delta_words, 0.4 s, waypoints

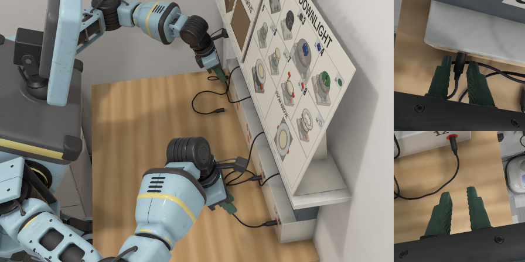R 46 924 701, 42 91 6, 16 0 -99, 22. L 50 1020 1310, 41 91 6, 16 0 -99, 22. Camera 1067, -2 70 72, 100 3 0

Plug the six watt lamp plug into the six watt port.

R right 0 L left 22 up 33 near 14
